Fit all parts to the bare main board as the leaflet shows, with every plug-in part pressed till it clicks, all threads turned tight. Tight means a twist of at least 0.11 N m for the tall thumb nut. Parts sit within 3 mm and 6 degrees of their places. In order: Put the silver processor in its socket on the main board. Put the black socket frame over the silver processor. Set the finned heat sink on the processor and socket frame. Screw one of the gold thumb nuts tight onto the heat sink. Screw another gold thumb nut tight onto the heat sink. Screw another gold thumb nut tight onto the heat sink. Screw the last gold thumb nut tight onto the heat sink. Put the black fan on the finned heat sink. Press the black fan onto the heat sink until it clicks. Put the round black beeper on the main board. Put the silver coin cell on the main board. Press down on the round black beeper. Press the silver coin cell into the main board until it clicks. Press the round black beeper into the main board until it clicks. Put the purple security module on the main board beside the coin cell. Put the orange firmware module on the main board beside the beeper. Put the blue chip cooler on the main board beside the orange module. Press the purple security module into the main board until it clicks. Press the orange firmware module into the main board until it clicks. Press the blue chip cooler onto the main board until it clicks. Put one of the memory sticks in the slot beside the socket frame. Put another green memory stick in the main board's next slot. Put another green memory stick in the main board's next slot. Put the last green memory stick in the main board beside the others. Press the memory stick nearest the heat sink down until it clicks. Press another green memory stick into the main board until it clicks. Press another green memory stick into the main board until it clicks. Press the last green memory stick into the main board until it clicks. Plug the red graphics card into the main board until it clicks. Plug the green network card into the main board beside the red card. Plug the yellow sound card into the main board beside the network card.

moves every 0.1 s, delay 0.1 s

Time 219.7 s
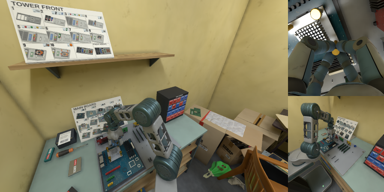C530 R450665365500600500578500563009t500486656i514500657m500514657r485500657e503565330

R500499499500556500500m499462468e501500500
R500499499500556500500m499462468
R500499499500556500500m499462468
R500499499500543500500m499462469
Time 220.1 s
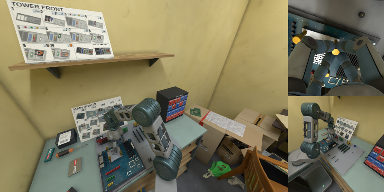C530 R450666365500600500599500486009t500486656i514500657m500514657r485500657e503565330

R500499500500521500500m498462468
R500499500500506500500m498462468
Rm498462468
Rt499525483m498462468
